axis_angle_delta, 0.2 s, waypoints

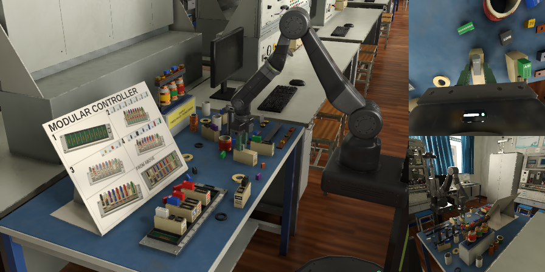R 532 20 69, 0 0 -100, -18 -98 0, 29. Base. Camera -96 1613 886, 41 -81 -41, -89 -45 -1

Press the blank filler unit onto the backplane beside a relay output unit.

position: 0.0 0.0 0.5; rotation: -0.03 0.15 -0.99 0.5; gripper: 0.0
base: 0.0 0.0 0.0
